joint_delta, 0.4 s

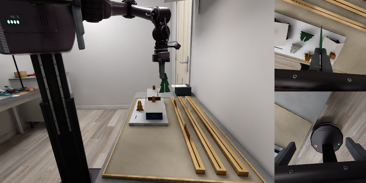R joints 145 -10 -133 96 -29 48 -158, 438 69 378, 0 0 -100, 0 -100 0, 110. L joints 70 128 -91 124 -68 1 -24, 180 519 230, 1 0 -100, 94 -34 1, 2. Torso joints 839. Base. Camera 739 104 349, -87 41 -27, 45 89 -7

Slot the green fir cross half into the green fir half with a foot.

R498497499495500502499500 L465624464543558516277498 B500500500
